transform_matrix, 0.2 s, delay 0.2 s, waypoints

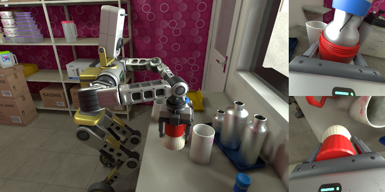R 383 -464 896, 0 0 -100, 98 -18 0, 88. L 439 -313 874, -11 -98 -16, -99 11 0, 88. Base. Camera 296 -1010 1340, -4 90 -44, 100 3 -2
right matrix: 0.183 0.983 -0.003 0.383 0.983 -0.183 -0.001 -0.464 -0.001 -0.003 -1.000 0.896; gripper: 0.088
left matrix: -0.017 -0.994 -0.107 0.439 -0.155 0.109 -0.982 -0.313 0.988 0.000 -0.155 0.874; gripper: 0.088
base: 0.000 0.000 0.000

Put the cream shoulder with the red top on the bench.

right matrix: 0.153 0.988 -0.001 0.383 0.988 -0.153 -0.002 -0.464 -0.002 -0.001 -1.000 0.816; gripper: 0.078
left matrix: -0.010 -0.995 -0.095 0.439 -0.150 0.095 -0.984 -0.313 0.989 0.004 -0.150 0.875; gripper: 0.078
